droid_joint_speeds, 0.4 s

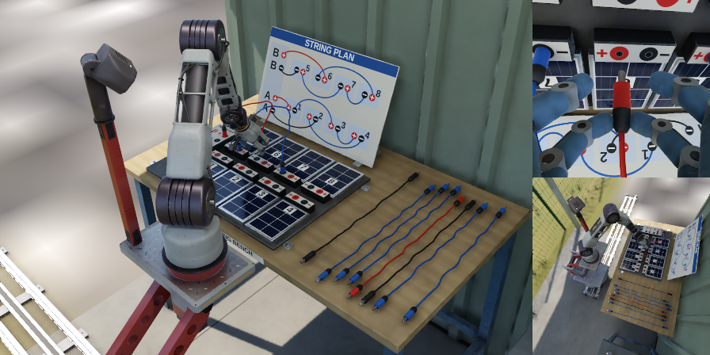R joints -36 41 113 76 -12 -139, 765 328 137, 51 12 -85, -13 99 6, 43, tips 18 -29 147, 18 30 147, -18 14 145, -18 -14 145. Torso joints 513. Camera -415 -1007 1267, 55 60 -58, 71 -70 -6

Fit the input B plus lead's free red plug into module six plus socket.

[-0.05, 0.19, -0.11, -0.17, -0.19, 0.19, 0.66, 0.000, 0.000, 0.000, 0.000, 0.000, 0.000, 0.000, 0.000, 0.000, 0.000, 0.000, 0.000, 0.000]
